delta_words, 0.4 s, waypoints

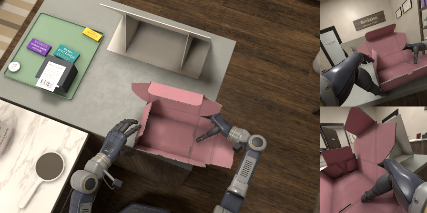R 144 1176 346, -86 52 0, -23 -39 89, 96, tips 20 -13 123, 22 103 125, 4 107 126, -13 107 122, -28 105 102. L -89 1111 273, 54 76 37, -22 55 -81, 96, tips 15 12 123, 21 -96 127, 4 -107 125, -13 -107 122, -28 -104 102. Base. Camera 2096, 0 94 34, 100 0 0

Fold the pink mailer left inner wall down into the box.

R left 3 down 5 near 1 tipaway 5 ccw 1 close 1t479500497i500500500m500500500r500499500l501499501 L down 1 away 1 tipaway 0t500500500i500499500m500500500r500499500l500500500 B500500501
